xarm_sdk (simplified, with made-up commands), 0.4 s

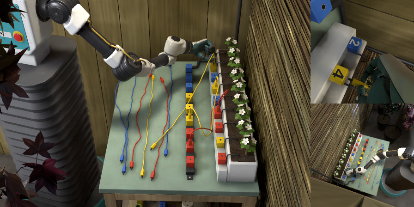R 405 -699 134, -9 -91 -41, 100 -8 -3, 2, tips 17 34 108, 19 57 108, 7 45 63, -10 43 56, -22 41 51. Base. Camera -1200 -974 1242, 71 26 -65, 31 -95 -4
arm.set_servo_cartesian([405.4, -699.4, 134.0, -176.5, 65.6, 88.5])
arm.set_gripper_position(16)
arm.move_thumb(17.4, 33.8, 108.4)
arm.move_index(18.6, 56.5, 108.1)
arm.move_middle(6.7, 44.7, 62.5)
arm.move_ring(-10.1, 42.5, 56.0)
arm.move_little(-21.7, 41.3, 51.0)
base.move(0.0, 0.0, 0.0)

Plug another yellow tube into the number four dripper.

arm.set_servo_cartesian([405.5, -699.6, 122.9, -175.7, 65.3, 89.2])
arm.set_gripper_position(1)
arm.move_thumb(20.4, 58.9, 90.1)
arm.move_index(23.6, 35.1, 91.9)
arm.move_middle(6.7, 44.8, 62.4)
arm.move_ring(-10.5, 42.1, 56.5)
arm.move_little(-21.3, 41.3, 51.0)
base.move(-0.2, -0.1, 0.0)
